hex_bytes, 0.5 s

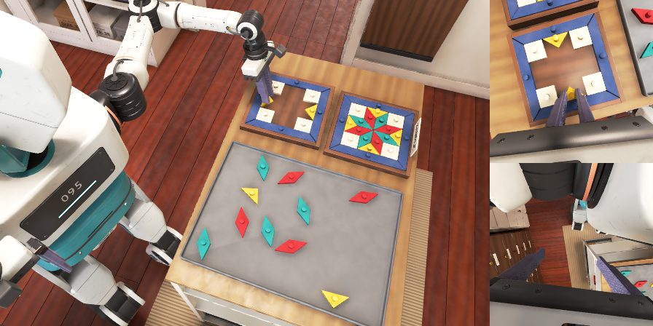R -384 710 123, 0 100 0, 56 0 83, 128. L 79 897 773, 23 97 -11, -43 0 -90, 22. Base. Camera 936, 1 86 50, 100 -1 0

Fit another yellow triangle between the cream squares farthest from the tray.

800800800800800800000A15A186B87BC81C8F4B8C800800800
